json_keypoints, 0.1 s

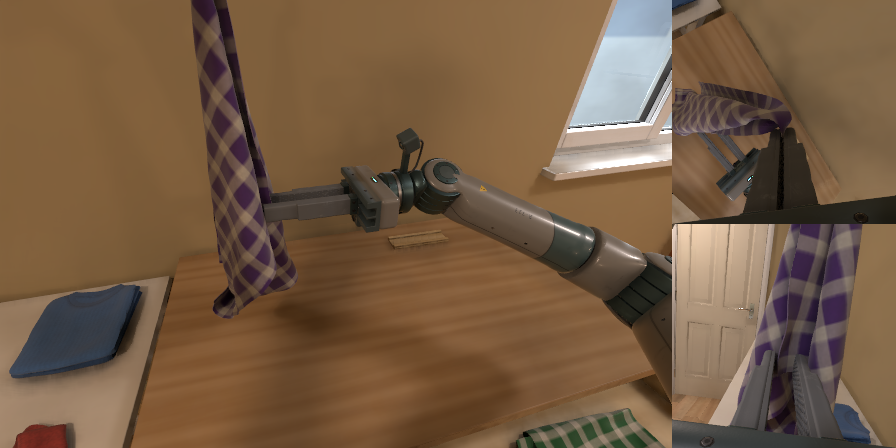R 538 42 1188, -16 99 0, 99 16 0, 20. L 553 53 1492, 57 -6 -82, 78 -25 57, 2. Base. Head -6 32. Camera 144 -10 1400, 85 -8 -53, -10 -100 0
{"right": {"points": [557.0, -76.6, 1188.4, 518.2, 38.7, 1188.0, 557.5, 45.0, 1188.0]}, "left": {"points": [483.9, 59.6, 1589.8, 561.4, 49.8, 1498.1, 544.1, 55.3, 1485.6]}, "base": [0.0, 0.0, 0.000], "head": [-0.099, 0.551]}

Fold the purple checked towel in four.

{"right": {"points": [557.0, -76.6, 1188.5, 518.2, 38.7, 1188.1, 557.5, 45.1, 1188.1]}, "left": {"points": [483.9, 59.4, 1589.9, 560.6, 49.9, 1497.6, 545.0, 55.0, 1486.2]}, "head": [-0.099, 0.554]}
